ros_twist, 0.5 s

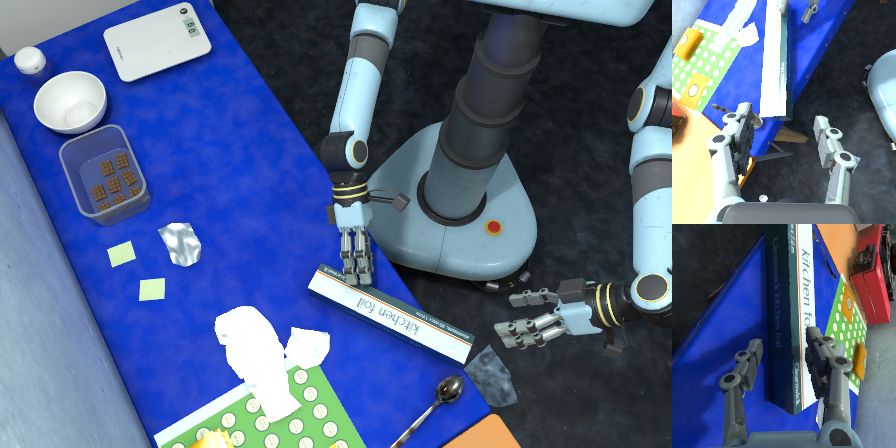R 442 -174 51, 72 34 -61, 68 -16 72, 49. L 488 82 133, 11 -72 -68, -90 22 -38, 66. Camera 795 -134 1070, -39 -10 -91, -24 97 -1

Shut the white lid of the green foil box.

right_twist: {linear: {x: 0.033, y: 0.011, z: 0.017}, angular: {x: -0.05, y: 0.47, z: -0.11}}
right_gripper: {position: 0.073}
left_twist: {linear: {x: 0.000, y: 0.000, z: 0.000}, angular: {x: 0.00, y: 0.00, z: 0.00}}
left_gripper: {position: 0.066}
